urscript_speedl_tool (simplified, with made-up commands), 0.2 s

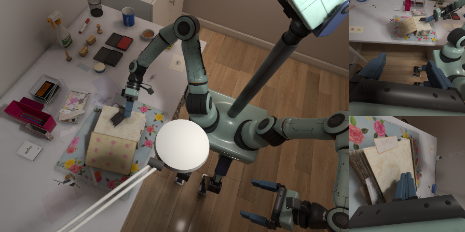R -123 980 534, -17 54 -82, -11 -84 -53, 0. L 303 702 115, -70 62 36, 48 4 88, 94. Camera 1104, 9 87 48, 99 -10 0

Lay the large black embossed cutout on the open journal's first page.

right: speedl(in_tool([0.001, 0.000, 0.001, 0.00, 0.00, 0.00]), a=5)
right: rq_move(146)
left: speedl(in_tool([0.000, 0.000, 0.000, 0.00, 0.00, 0.00]), a=5)
left: rq_move(0)
